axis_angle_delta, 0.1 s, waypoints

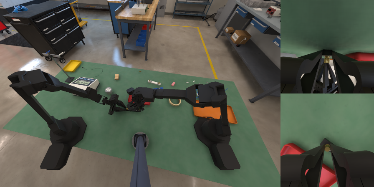R 210 10 887, 0 -2 -100, -57 82 -1, 11. L 223 116 865, -11 -82 -56, 99 -13 0, 19. Head 0 55. Camera -88 0 1508, 57 0 -82, 0 -100 0

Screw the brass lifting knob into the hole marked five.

right position: 0.0 0.0 0.0; rotation: 0.01 -0.02 -1.00 38.3; gripper: 0.6
left position: 0.0 0.0 0.0; rotation: 0.77 -0.63 0.09 0.3; gripper: 1.0
head: -0.3 -0.1
